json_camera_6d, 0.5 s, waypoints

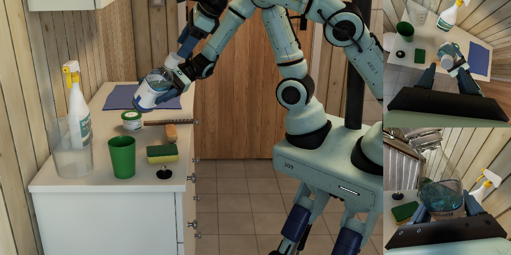R -121 -111 1250, -70 42 -57, -64 -73 25, 69. L -23 -224 1150, -51 62 59, -1 -70 72, 53. Camera 579, -3 -91 -41
{"right": {"position": [-0.121, -0.111, 1.250], "rotation": [0.310, -0.544, -0.780, -0.641, -0.725, 0.251], "gripper": 0.069}, "left": {"position": [-0.023, -0.224, 1.150], "rotation": [-0.861, -0.358, -0.360, -0.012, -0.695, 0.719], "gripper": 0.053}}

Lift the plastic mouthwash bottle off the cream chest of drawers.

{"right": {"position": [-0.121, -0.112, 1.250], "rotation": [0.314, -0.542, -0.780, -0.639, -0.728, 0.249], "gripper": 0.064}, "left": {"position": [-0.027, -0.218, 1.156], "rotation": [-0.861, -0.358, -0.361, -0.012, -0.695, 0.719], "gripper": 0.053}}
